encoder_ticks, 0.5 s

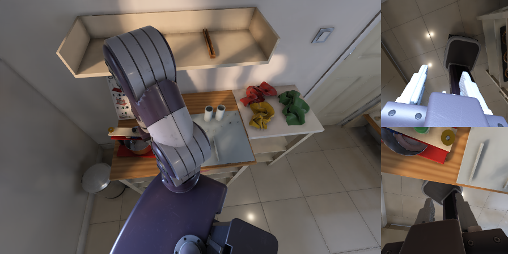R joints 31 -11 37 133 -1 21 8, 229 -292 283, 0 0 -100, -62 -78 0, 40. L joints 17 -17 43 127 0 27 -17, 260 250 293, 0 0 -100, 0 -100 0, 60. Torso joints 841. Base. Head -67 58. Camera -32 -63 903, 21 -49 -85, -92 -40 0
2403,1924,2468,3566,2040,2282,2141,40,2241,1858,2542,3489,2049,2352,1854,60,841,0,0,2048,1291,2708

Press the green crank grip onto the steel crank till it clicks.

2402,1927,2467,3562,2040,2285,2141,40,2241,1858,2542,3489,2049,2352,1854,60,841,0,0,2048,1293,2708
